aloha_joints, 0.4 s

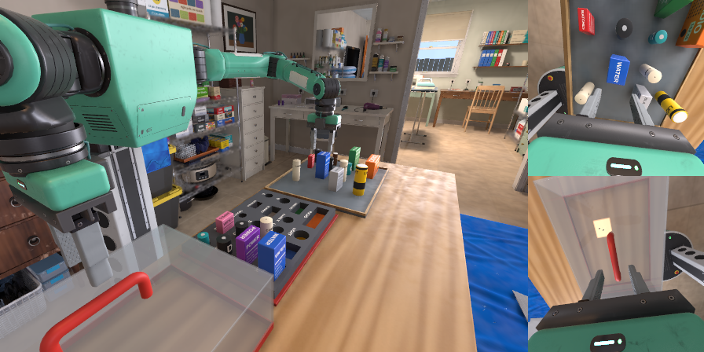R joints 86 97 -87 131 -90 89 -42, 364 -460 409, 0 1 -100, -97 25 0, 46. L joints 90 60 -103 108 86 -78 -57, 546 330 333, 0 0 -100, 96 -26 0, 54. Torso joints 662. Camera 627 -613 608, -29 88 -39, 95 31 -1
[1.579, 1.048, -1.791, 1.880, 1.509, -1.364, -1.000, 0.49, 1.495, 1.692, -1.511, 2.280, -1.573, 1.546, -0.733, 0.42, 0.662]

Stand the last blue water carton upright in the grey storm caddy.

[1.559, 1.096, -1.786, 1.830, 1.504, -1.353, -1.096, 0.49, 1.496, 1.692, -1.511, 2.279, -1.573, 1.546, -0.733, 0.42, 0.661]
